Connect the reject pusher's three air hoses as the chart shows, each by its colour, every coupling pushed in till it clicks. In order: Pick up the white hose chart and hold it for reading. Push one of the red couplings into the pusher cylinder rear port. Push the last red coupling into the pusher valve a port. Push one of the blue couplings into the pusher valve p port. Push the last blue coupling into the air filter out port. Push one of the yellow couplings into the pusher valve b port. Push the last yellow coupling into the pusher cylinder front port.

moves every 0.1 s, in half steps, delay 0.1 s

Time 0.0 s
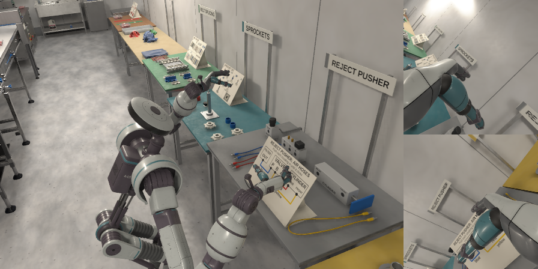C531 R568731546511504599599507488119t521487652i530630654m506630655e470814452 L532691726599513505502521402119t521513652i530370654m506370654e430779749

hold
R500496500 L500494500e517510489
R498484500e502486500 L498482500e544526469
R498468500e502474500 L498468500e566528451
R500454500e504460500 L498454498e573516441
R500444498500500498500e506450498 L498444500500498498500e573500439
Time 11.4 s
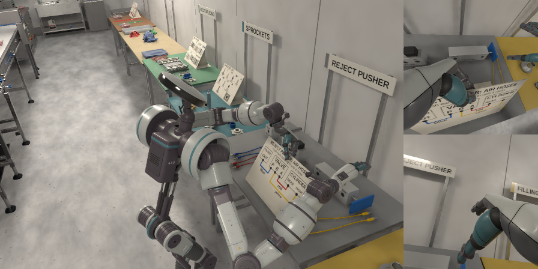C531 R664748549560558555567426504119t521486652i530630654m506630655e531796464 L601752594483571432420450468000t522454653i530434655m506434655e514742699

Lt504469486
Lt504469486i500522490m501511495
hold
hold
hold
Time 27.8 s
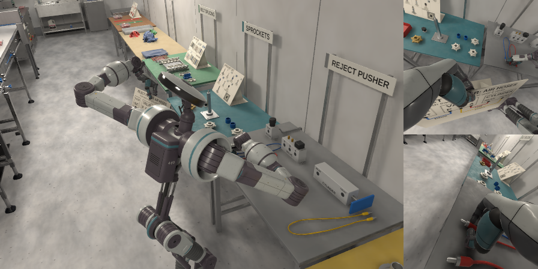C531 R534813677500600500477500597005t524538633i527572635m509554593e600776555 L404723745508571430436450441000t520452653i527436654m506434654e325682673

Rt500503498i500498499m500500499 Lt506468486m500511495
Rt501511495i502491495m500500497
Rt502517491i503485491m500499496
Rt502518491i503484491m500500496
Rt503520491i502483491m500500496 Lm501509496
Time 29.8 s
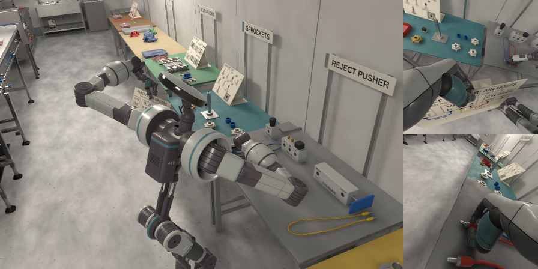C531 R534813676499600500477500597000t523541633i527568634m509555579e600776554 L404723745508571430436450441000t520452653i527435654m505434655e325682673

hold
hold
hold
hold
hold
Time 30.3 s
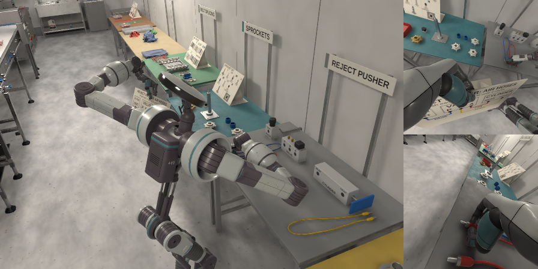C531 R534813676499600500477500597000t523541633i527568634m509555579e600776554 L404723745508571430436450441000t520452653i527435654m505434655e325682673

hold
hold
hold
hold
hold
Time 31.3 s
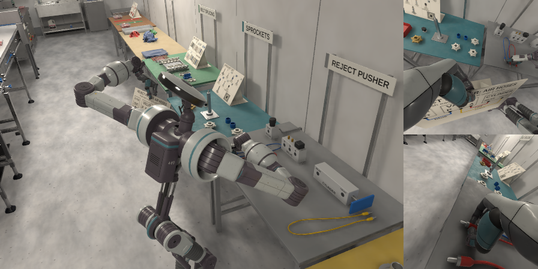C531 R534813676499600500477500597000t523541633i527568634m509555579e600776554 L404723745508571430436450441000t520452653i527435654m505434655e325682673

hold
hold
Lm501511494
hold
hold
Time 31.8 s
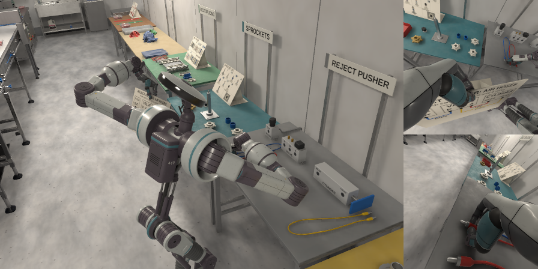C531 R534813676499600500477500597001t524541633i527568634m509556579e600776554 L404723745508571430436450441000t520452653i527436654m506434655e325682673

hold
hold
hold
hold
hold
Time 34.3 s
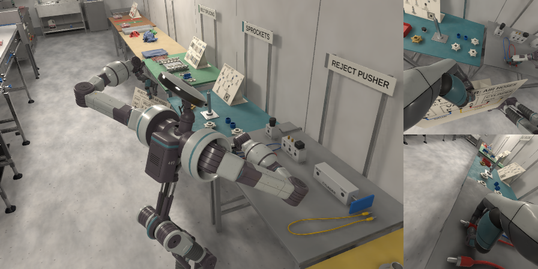C531 R534813676499600500477500597001t524541633i527568634m509556579e600776554 L404723745508571430436450441000t520452653i527436654m506434654e325682673

hold
hold
hold
hold
hold
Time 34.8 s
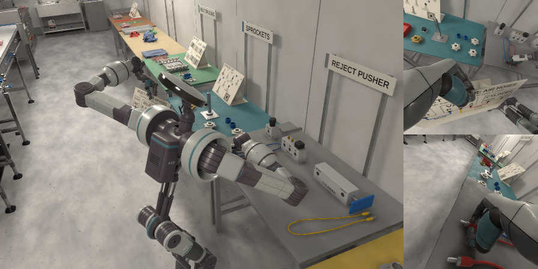C531 R534813676499600500477500597001t524541633i527568634m509556579e600776554 L404723745508571430436450441000t520452653i527436654m506434654e325682673

hold
hold
hold
hold
hold
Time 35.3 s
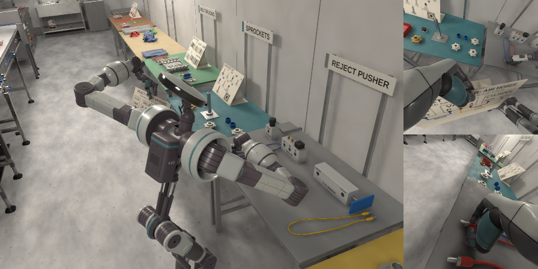C531 R534813676499600500477500597001t524541633i527568634m509556579e600776554 L404723745508571430436450441000t520452653i527436654m506434654e325682673

hold
hold
hold
hold
hold
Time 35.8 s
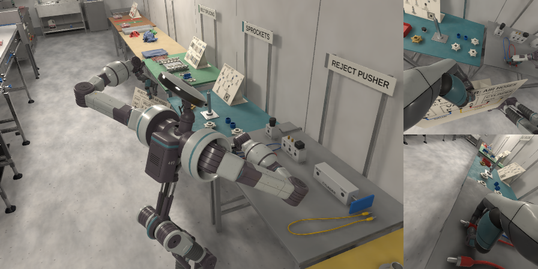C531 R534813676499600500477500597001t524541633i527568634m509556579e600776554 L404723745508571430436450441000t520452653i527436654m506434654e325682673

hold
hold
hold
hold
hold
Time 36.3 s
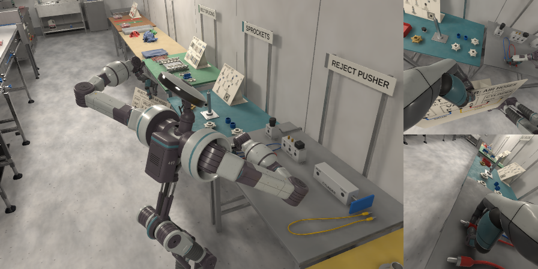C531 R534813676499600500477500597001t524541633i527568634m509556579e600776554 L404723745508571430436450441000t520452653i527436654m506434654e325682673

hold
hold
hold
hold
hold
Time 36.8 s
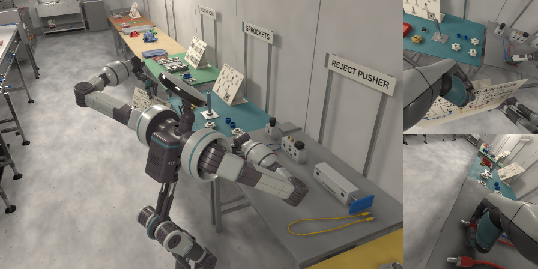C531 R534813676499600500477500597001t524541633i527568634m509556579e600776554 L404723745508571430436450441000t520452653i527436654m506434654e325682673

hold
hold
hold
hold
hold
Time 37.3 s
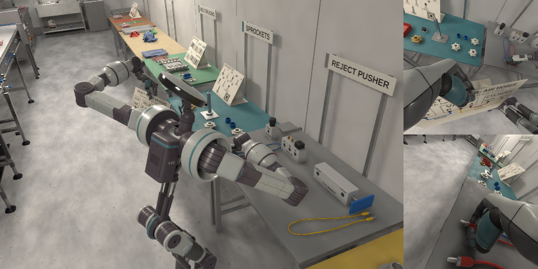C531 R534813676499600500477500597001t524541633i527568634m509556579e600776554 L404723745508571430436450441000t520452653i527436654m506434654e325682673

hold
hold
hold
hold
hold
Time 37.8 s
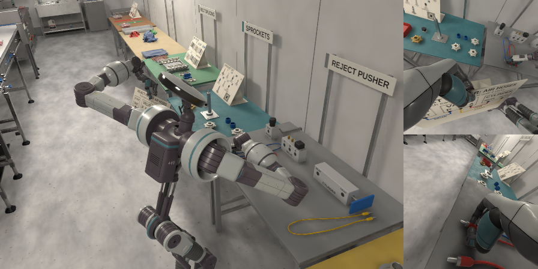C531 R534813676499600500477500597001t524541633i527568634m509556579e600776554 L404723745508571430436450441000t520452653i527436654m506434654e325682673

hold
hold
hold
hold
Rt506520490i503484491
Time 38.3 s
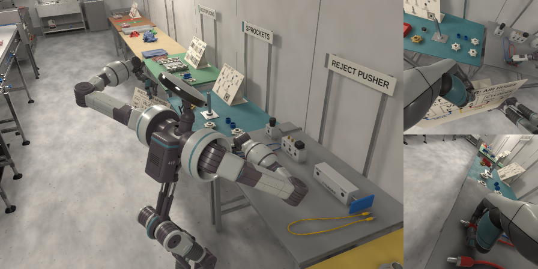C531 R534813676499600500477500597001t524541633i527568634m509556579e600776554 L404723745508571430436450441000t520452653i527436654m506434654e325682673

hold
hold
hold
Ri502483490
hold
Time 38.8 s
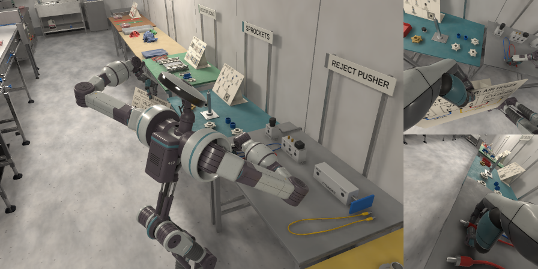C531 R534813677500600500477500597001t525541633i529569634m509556579e600776555 L404723745508571430436450441000t520452653i527436654m506434654e325682673

hold
hold
hold
hold
hold
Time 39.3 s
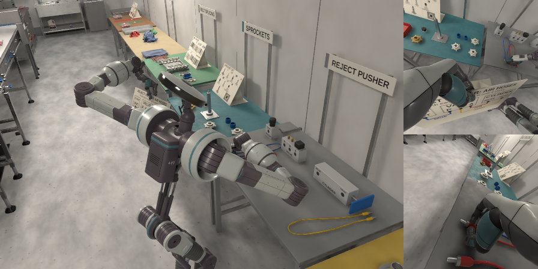C531 R534813677500600500477500597001t525541633i528568634m509556579e600776555 L404723745508571430436450441000t520452653i527436654m506434654e325682673

hold
hold
hold
hold
hold
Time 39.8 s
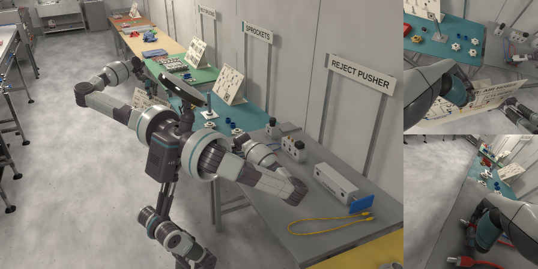C531 R534813677500600500477500597001t525541633i528568634m509556579e600776555 L404723745508571430436450441000t520452653i527436654m506434654e325682673

hold
hold
R502498501
R504492500
R507480499501504498500
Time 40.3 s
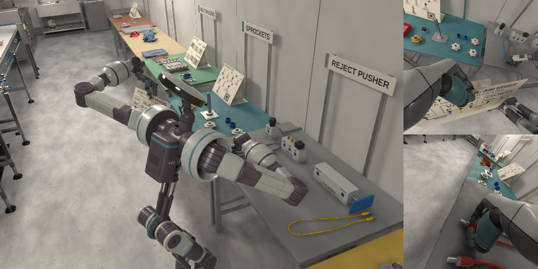C531 R534813676500600500477500597001t526541633i528568634m509556579e600776555 L404723745508571430436450441000t520452653i527436654m506434654e325682673

R514468497501508498500
R527458492500518500500
R546452489500532500500
R563450483498544499500
R576452479498554499500
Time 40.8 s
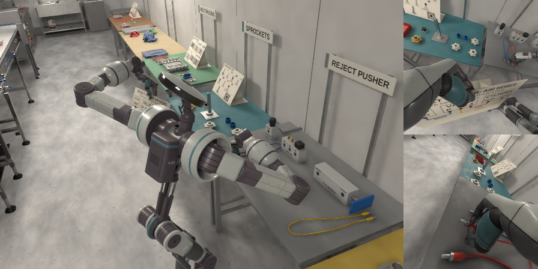C531 R540805675500600500489500599001t526541633i528568634m509556579e602773553 L404723746508571430436450441000t520452653i527436654m506434654e325682673

R582458475496560498500
R581466473496562498500
R578474469496562498500e501498487
R576478469496564498500e498502490
R572482467494564498500e498502499
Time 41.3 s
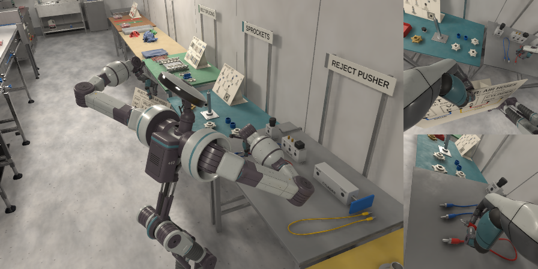C531 R559795669499600498538502592001t526541633i528568634m509556579e604770547 L404723746508571430436450441000t520452653i527436654m506434654e325682673

R571482464494564500500e510480502
R568488461494566500500e528448501
R566490460494566498500e541420500
R563492457494566498500e543410501
R560494454496564498500e538412498
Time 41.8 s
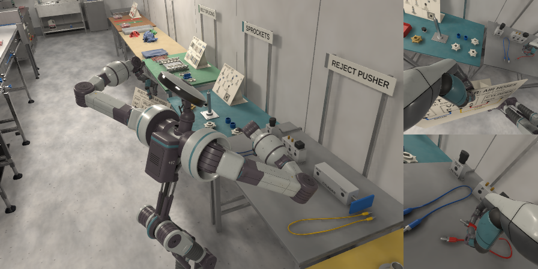C531 R577792660496600496582505558001t526541633i528568634m509556579e608762546 L404723746508571430436450441000t520452653i527436654m506434654e324681673

R559496451496564500500e532414496
R557500450496564500500e528416496
R554502447496564500500e524420495
R552504443496564500500e521422491
R551506439496564500500e518422488
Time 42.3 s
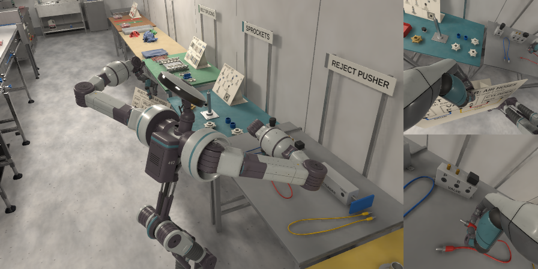C531 R590791649494600497599506511001t526541633i528568634m509556579e616741544 L404723745508571430436450441000t520452653i527436654m506434654e324682673

R550508436497564501500e513426484
R550512432497566501500e511430479
R548514431497564501500e508430475
R547516429497564501500e507432473
R544518425499562502500e502432468
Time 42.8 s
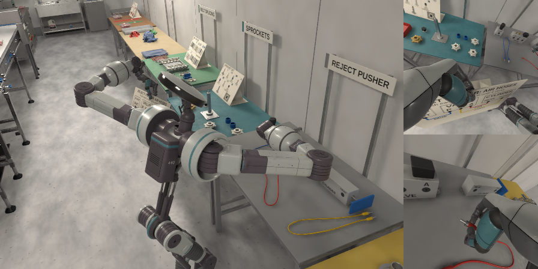C531 R604794632492600501587507452001t526541633i528568634m509556579e619723538 L404723746508571430436450441000t520452653i527436654m506434654e324682673

R546522420499562502500e500436463
R549520419499560502500e497436460
R549524423499554502500e496454464
R546520437499544502500e495480461
R542516457499530502500e495498474
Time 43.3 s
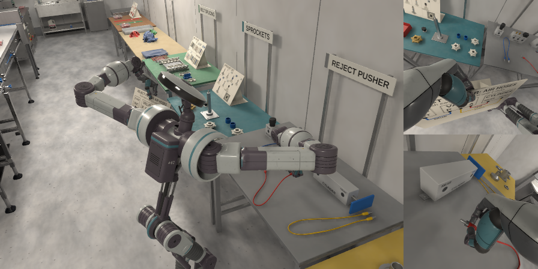C531 R614799615493600505555509417001t526541633i528568634m509556579e619708528 L404723746508571430436450441000t520452653i527436654m506434654e324682673

R533510477499518502500e497504486
R520504493497510501500
R507500499498504499500
hold
hold
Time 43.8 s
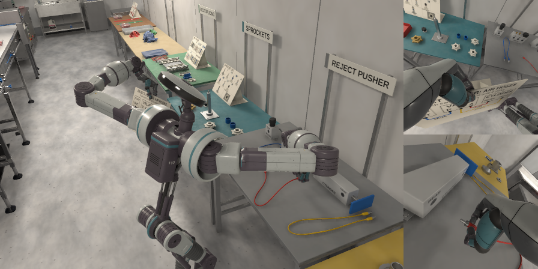C531 R622801607493600506537509407001t526541633i528568634m509556579e618708524 L404723746508571430436450441000t520452653i527436654m506434654e324681673

hold
hold
hold
hold
hold
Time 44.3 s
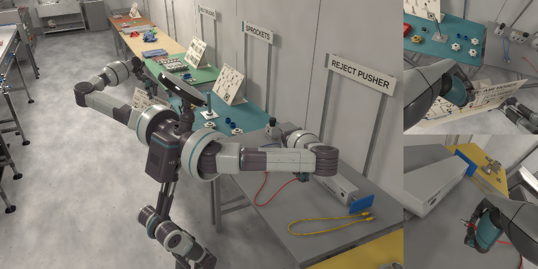C531 R622801607493600506537508408001t526541633i528568634m509556579e618708524 L404723745508571430436450441000t520452653i527436654m506434654e324681673

hold
hold
hold
hold
hold
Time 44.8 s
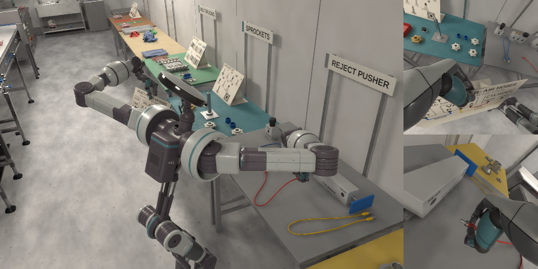C531 R622801607493600506537508408001t526541633i528568634m509556579e618708524 L404723746508571430436450441000t520452653i527436654m506434654e324681673

hold
hold
hold
hold
hold
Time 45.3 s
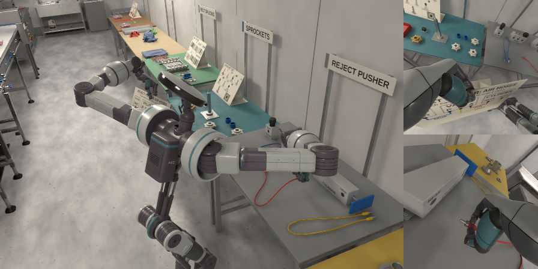C531 R622801607493600506537508408001t526541633i528568634m509556579e618708524 L404723746508571430436450441000t520452653i527436654m506434654e324681673

hold
Lt506467485m501510495
hold
Rt503520491
hold
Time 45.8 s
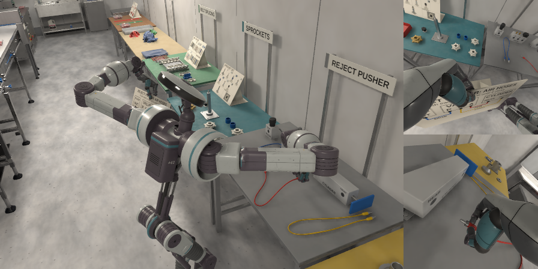C531 R622801607493600506537508408001t526541633i528568634m509556579e618708524 L404723746508571430436450441000t520452653i527436654m506434654e324681673

hold
hold
hold
hold
hold
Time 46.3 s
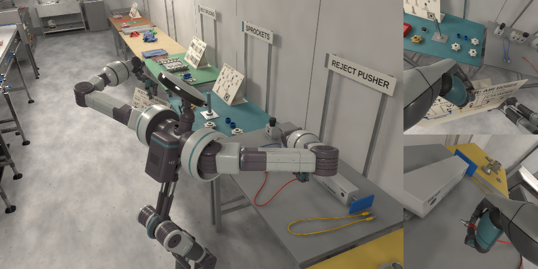C531 R622801607493600506537508408001t525541633i528569635m509556579e618708524 L404723746508571430436450441000t520452653i527436654m506434654e324681673

hold
hold
hold
hold
hold
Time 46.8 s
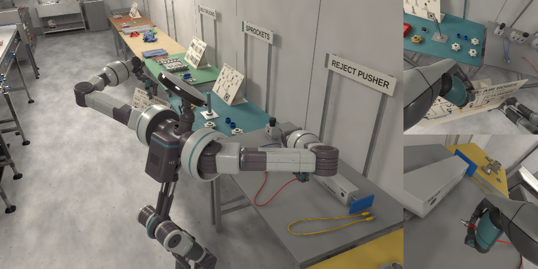C531 R622801607493600506537508408001t525541633i528569635m509556579e618708524 L404723746508571430436450441000t520452653i527436654m506434654e324681673

hold
hold
hold
hold
hold
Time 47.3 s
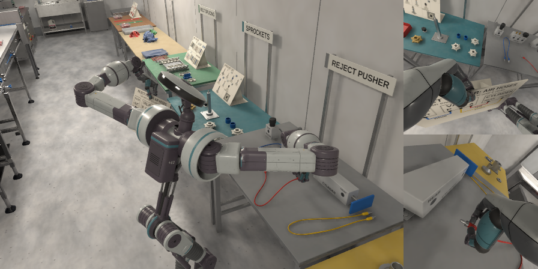C531 R622801607493600506537508408001t525541633i528569635m509556579e618708524 L404723746508571430436450441000t520452653i527436654m506434654e324681673

hold
hold
hold
hold
hold
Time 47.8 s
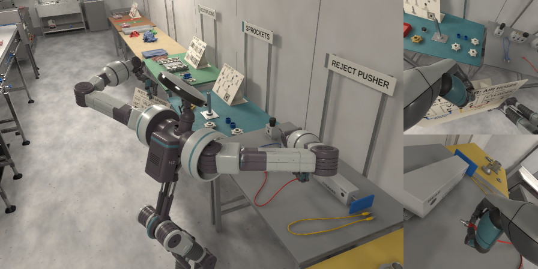C531 R622801607493600506537508408001t525541633i528569635m509556579e618708524 L404723746508571430436450441000t520452653i527436654m506434654e324681673

hold
hold
hold
R519502506500502500500
R540504512500506500500
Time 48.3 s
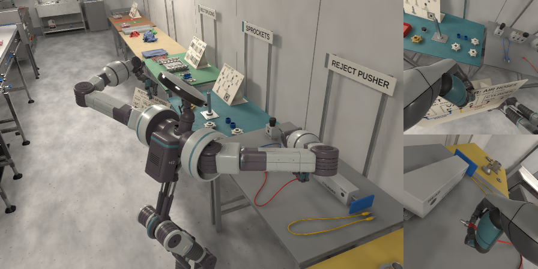C531 R622801607493600506537508408001t525541633i528569635m509556579e618708524 L404723746508571430436450441000t520452653i527436654m506434654e324681673

R559506520500508500500
R566508523501508498500
R563506522501508498500
R551504517501506498500
R540500512501504498500
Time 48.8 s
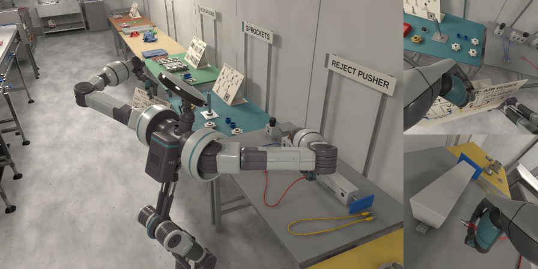C531 R634803611494600506532508406001t525541633i528569635m509556579e619710529 L404723746508571430436450441000t520452653i527436654m506434654e324681673

R530500510
R522500509
R517500507
R513500505
R510500502501500498500
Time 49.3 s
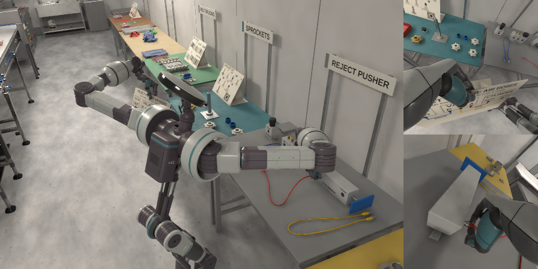C531 R643803615494600507530508405001t525541633i528569635m509556579e619710533 L404723746508571430436450441000t520452653i527436654m506434654e324681673

hold
hold
R502500501
hold
hold
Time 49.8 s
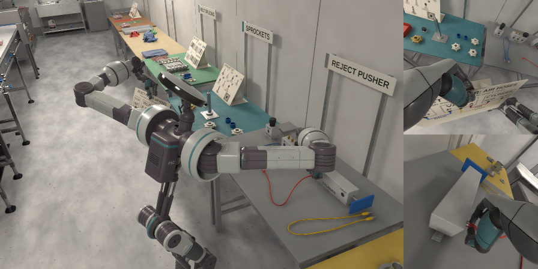C531 R644803615495600507530508405001t525541633i528569635m509556579e619710533 L404723745508571430436450441000t520452653i527436654m506434654e324681673

hold
R506500502t502519490
R513500505500504500500
R520500510
R520500510499504502500
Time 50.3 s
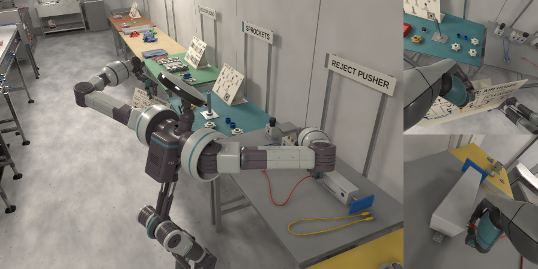C531 R645803615495600507529508405001t524541633i528569635m509556579e619710533 L404723745508571430436450441000t520452653i527436654m506434654e324681673

R518500509499504502500
R520500510
R516502509
hold
hold
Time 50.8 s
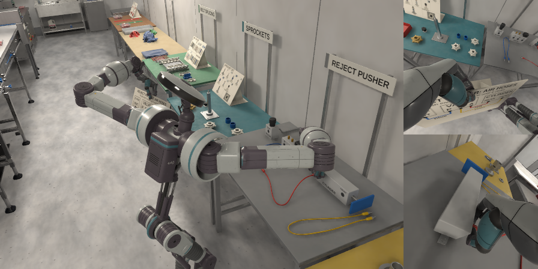C531 R648803616495600507526508404000t522542633i528569635m509556579e619711536 L404723745508571430436450441000t520452653i527436654m506434654e324681673

hold
hold
R512502507
hold
hold
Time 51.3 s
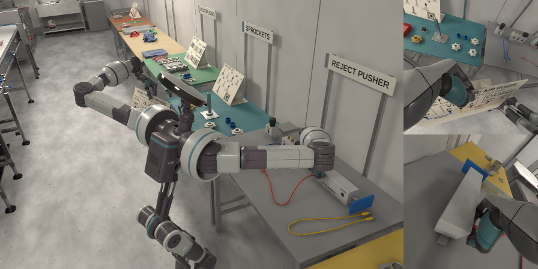C531 R648803616495600507526508404000t521542633i528569635m509556579e619711536 L404722745508571430436450441000t520452653i527436654m506434654e324681673

hold
hold
hold
hold
hold
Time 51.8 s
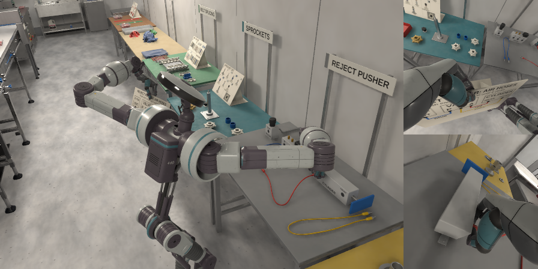C531 R648803616495600507526508404000t521542633i528569635m509556579e619711536 L404722745508571430436450441000t520452653i527436654m506434654e324681673

hold
hold
hold
hold
hold
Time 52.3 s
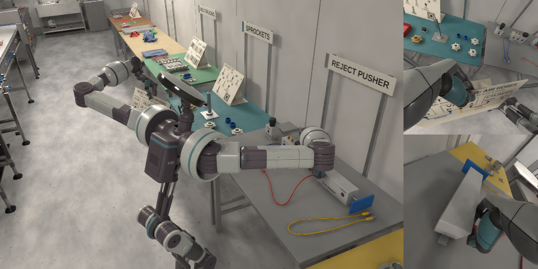C531 R648803616495600507526508404000t521542633i528569635m509556579e619711536 L404722745508571430436450441000t520452653i527436654m506434654e324681673

hold
hold
hold
hold
hold
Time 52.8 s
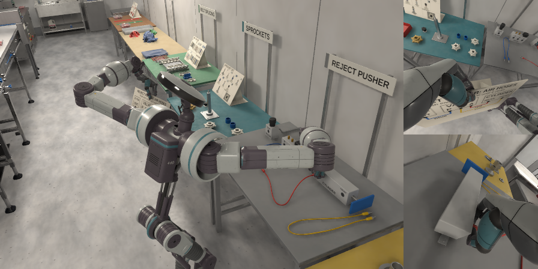C531 R648803616495600507526508404000t521542633i528569635m509556579e619711536 L404722745508571430436450441000t520452653i527436654m506434654e324681673

hold
hold
hold
hold
hold
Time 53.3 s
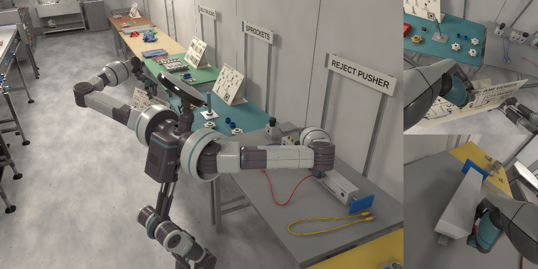C531 R648803616495600507526508404000t521542633i528569635m509556579e619711536 L404722745508571430436450441000t520452653i527436654m506434654e324681673

hold
hold
hold
hold
hold
